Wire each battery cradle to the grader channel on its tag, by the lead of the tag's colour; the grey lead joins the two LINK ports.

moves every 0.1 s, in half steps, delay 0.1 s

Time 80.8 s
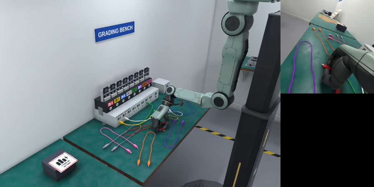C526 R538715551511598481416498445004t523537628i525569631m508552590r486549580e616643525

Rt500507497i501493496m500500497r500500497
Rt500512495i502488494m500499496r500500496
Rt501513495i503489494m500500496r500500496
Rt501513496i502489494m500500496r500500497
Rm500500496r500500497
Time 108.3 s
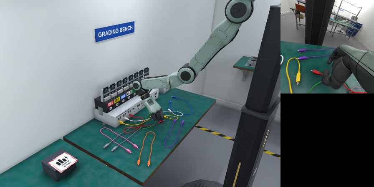C526 R533702567527596512546498411011t522535629i523578631m508552590r487549580e570614549

hold
R514516512501502502500
R525534524501504502500
R528546527500504500500
R522548526500504500500
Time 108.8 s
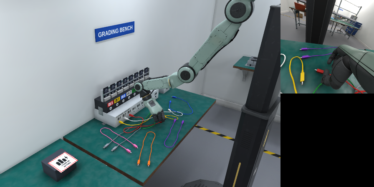C526 R537707570527596512544499410011t522535629i523578631m508552590r487549580e570614551

R514540515
R504528505
R500516500
R499508498t500501501i500498500
R502508499t499503501i500495500
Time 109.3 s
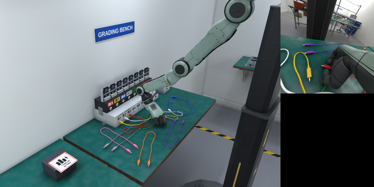C526 R539715573527596511543499410011t523535628i524578630m508552590r487549580e563608557

R502508499
Rt499503501i501495501
Ri500496501
Rt498502501i500495501
Rt498503500i500495500
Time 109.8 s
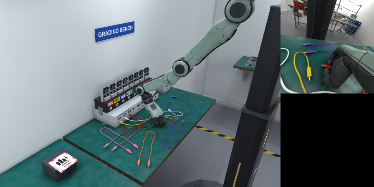C526 R539715573527596512543499410006t524537628i524573631m508552590r487549580e563608558

Ri500495500
Rt499504500i501495500
hold
Rt498504501i500495500
Rt499501500i500498499
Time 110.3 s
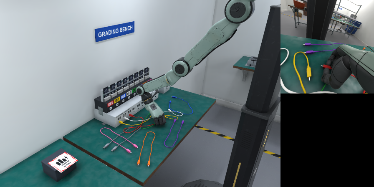C526 R539715573527596512543499410002t524539628i525568631m508552590r487549580e563608558

Rt499507497i501493496m500500497r500500497
Rt500512494i502489493m500499496r500500496
Rt500514494i502488493m500500496
Ri502488494m500500496r500500497
Rm500500496r500500497
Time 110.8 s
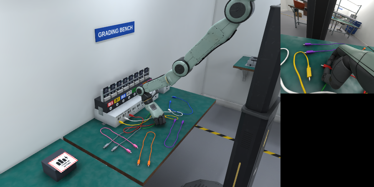C526 R539715573527596512543499410000t524540627i525567629m508552585r487549576e563608558

Rm500500496r500500497
Rm500500496r500501497
hold
R503500498m500500496r500501497
R503492498500502500500
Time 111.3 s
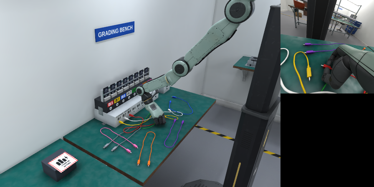C526 R539715573527596511543499410000t524540627i525567630m508552579r487550571e563608558

R499478498503508500500i503487493m500501498r500501497
R493466498504514502500t500509497i502490495m500502498
R485460496510530503500t500507497i500492495r500501498
R472460496515548504500t501509497i498491495r500501499
R464466495518558504500t502511496i501490494
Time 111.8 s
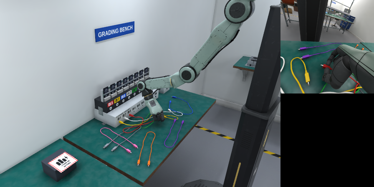C526 R536707572527596512526505404001t522541628i525567631m508554575r486551567e572615553

R462472496520560503500t502512495i502488493
R464478495520560500500t502513494i502487492
R466482495519560498500
R466484495518558497500
R466486498516558495500
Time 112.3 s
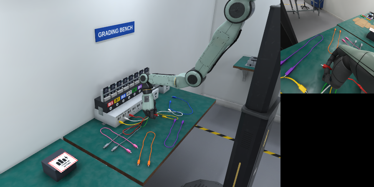C526 R527700571534593513470524408001t522541628i525567631m508554575r486552567e581619549

R468488497514560492500
R468488497514560492500
R468488497511560492500
R470488497510560490500
R473490498509562488500t502515493i503485491
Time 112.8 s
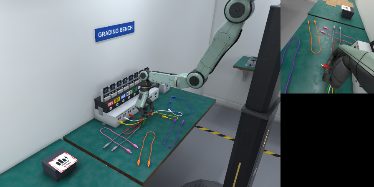C526 R518697570547589501428538442000t522541628i525567631m508554575r486552567e583621546

R473490498507562490500
R473490498506560491500
R472490496503560490500
R472490496501562492500
R473490498500562493500
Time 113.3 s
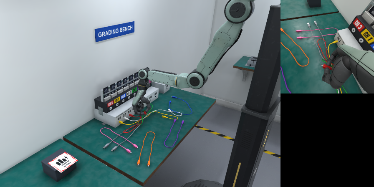C526 R510693568549584476413549494000t522541628i525567631m508554575r486552567e583621545

R475490496501562494500
R475488496499562496500
R475488496498562497500
R474488495500562497500
R475490494500562497500
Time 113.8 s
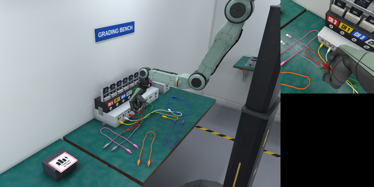C526 R502690566530581450427553543000t522541628i525567631m508554575r486552567e584622543

R475490494500562500500
R474488495501562502500
R472488493501562502500
R472490493501562502500
R471490491503562500500
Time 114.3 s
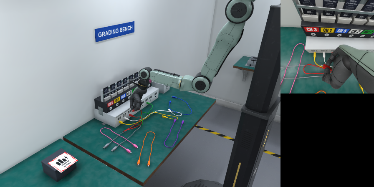C526 R493687564497582442464553577000t522541628i525567631m508554575r486552567e588624539

R471490491504560499500
R470488493506558501500
R470488493506558501500
R467490492506560498500
R464492492506558498500
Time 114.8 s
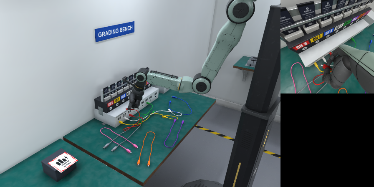C526 R484684562467584457513549586000t522541628i525567631m508554575r486552567e587624535

R461492491506558498500
R461494494508554497500
R462496499506550495500
R466502501505544496500
R467506502503536498500
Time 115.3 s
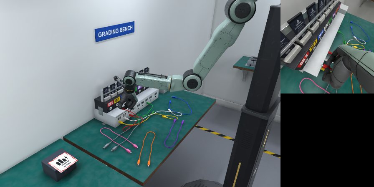C526 R473683562453587484556543571000t522541628i525567631m508554575r486552567e572618533

R474508505502528496500
R482510506500520497500
R492508503502512499500i503485491
R498502501t501510496i502489494
Rt501507497i502492496
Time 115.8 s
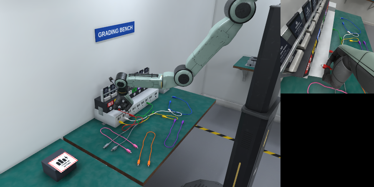C526 R467685563453588496570540559000t522541628i525567631m508554575r486552567e560612533

hold
Ri501492496
Rt501507498
R500500500499500498500
R490502507500496497500
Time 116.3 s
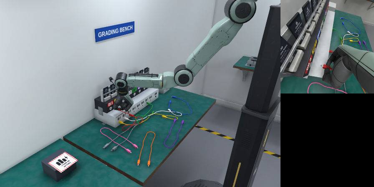C526 R467685563453588496570540559000t522541628i525567631m508554575r486552567e560611533

R473504518504490495500
R470510520505488494500t502507497
R475520516504488492500t502509496i502490494
R481520512502492496500t502510496i502489494
R487510510t502512495i503488493
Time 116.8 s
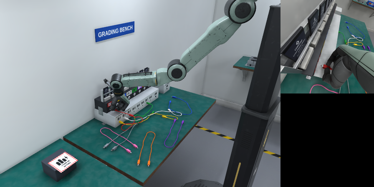C526 R461689568459591494566535566000t522541628i524567631m508554575r486552567e550605535

R492504509i503487492
R492500506500500500500t501508497i501491495
R492500506t501506497i498492495
R492500506
R495500504t502507497
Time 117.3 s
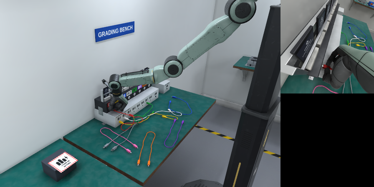C526 R459690569459591494566535567000t521541628i525567631m508554575r486552567e546600537

Rt503509497i502491495
Rt503511496i502489494
Rt503512495i502488493
Rt503514493i503486491
R494498505t505523488i505478485m500500501r500500501
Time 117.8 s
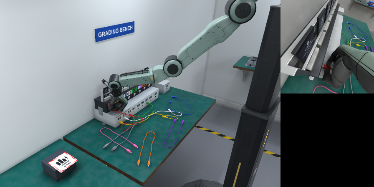C526 R459690569459591494566535567000t521541628i524567631m508554575r486552567e545600537

R490498507t506529482i507472479
R486496508t506530481i507472478
R485496506i507471477
R485498506r500500499
hold
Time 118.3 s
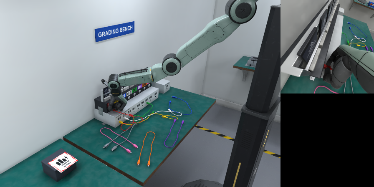C526 R458690570459591494566534567000t520543628i525567631m508554576r486552568e543597537

R489498506
hold
hold
hold
R496498501
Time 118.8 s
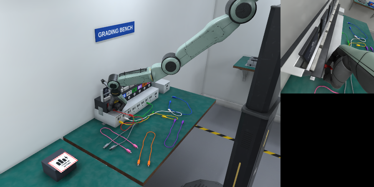C526 R458690570459591494566534567000t520543628i525567631m508554576r486552567e542597537

R499498498t506522488i505477485
R502498499t502508497i502491496
Rt499500500i500499500
Rt500499500i500500499
R499500498i500500499
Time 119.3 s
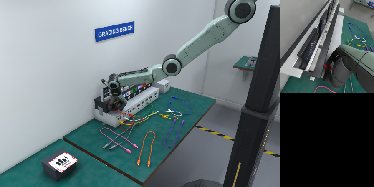C526 R458690570458591494566535567000t520541629i525568632m508554576r486552567e544598537

Rt500500499i500500499
Rt500498499i500502499
Rt501493500i499508499m500499504r500499504
Rt502493500i499509499m500500507r500499506
R500500500t502497501i499505500m500500507r500499506
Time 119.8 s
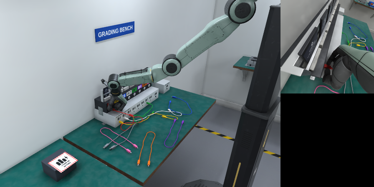C526 R458690570458591494566535567008t520537628i524574631m508553579r487551569e544598537

Rt501501501m500500507r500499506
R506500495500494500500i500499500m500499506r500499506
R514500489500490500500t500502500r500499505
R519502488500490500500i500499500r500499503
R516500491500492500500i500498500m500500501
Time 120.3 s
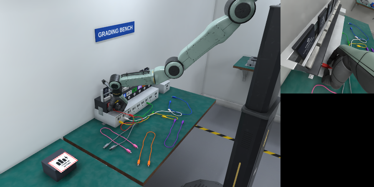C526 R460690568459591492563535570009t522537629i523577631m508553588r487549579e547602536

R508500494t500503500i500495500
R502500499500498500500t500503500
R500502500t500503500i500495500
Ri500495500
Rt500502500i501495500
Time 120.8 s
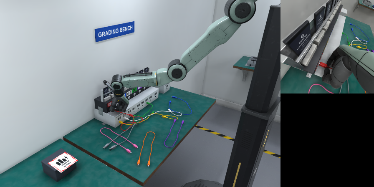C526 R461690567459591491561535572002t522540629i524571631m508552589r487548580e551605535

Rt500503500i501495500
Rt500504500i500500499
Rt500504500i500501499
Rt500500499i500498499
Rt501507495i502489495m500500498r500500498
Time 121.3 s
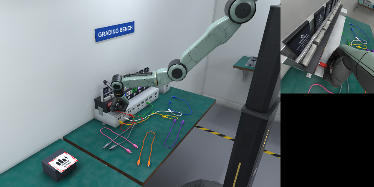C526 R461690567459591491561535572000t522544629i525569631m508553589r487548580e551605535

Rt502512493i503484492m500500496r500500496
hold
R495500504t502514493m500500496r500500496
R489500506m500500496r500500497
R486498508t503517491i504483490m500500496r500500497
